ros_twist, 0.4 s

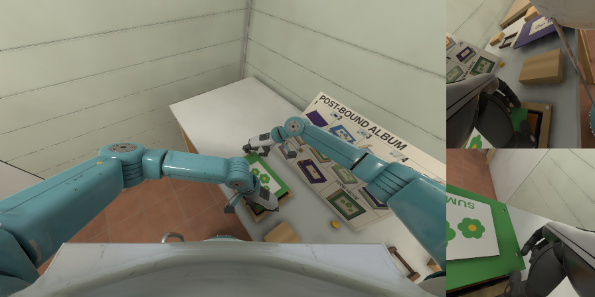R 482 -139 878, 1 4 -100, 23 97 4, 19, tips 16 23 107, 17 69 109, 7 44 67. L 255 -130 877, 0 3 -100, 23 97 3, 16, tips 17 -25 107, 17 -67 108, 6 -45 66. Base. Head 0 54. Camera 115 0 1435, 58 0 -81, 0 -100 0

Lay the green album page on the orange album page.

right_twist: {linear: {x: -0.001, y: 0.000, z: -0.010}, angular: {x: 0.02, y: 0.00, z: 0.00}}
right_gripper: {position: 0.004}
right_thumb: {thumb_x: 0.000, thumb_y: 0.000, thumb_z: 0.000}
right_index: {index_x: 0.000, index_y: 0.000, index_z: 0.000}
right_middle: {middle_x: 0.000, middle_y: 0.000, middle_z: 0.000}
left_twist: {linear: {x: -0.001, y: 0.003, z: -0.010}, angular: {x: 0.00, y: 0.00, z: 0.00}}
left_gripper: {position: 0.011}
left_thumb: {thumb_x: 0.000, thumb_y: 0.000, thumb_z: 0.000}
left_index: {index_x: 0.000, index_y: 0.000, index_z: 0.000}
left_middle: {middle_x: 0.000, middle_y: 0.003, middle_z: 0.003}
cmd_vel: {linear: {x: 0.000, y: 0.000}, angular: {z: 0.000}}
head: {pan: 0.00, tilt: 0.00}
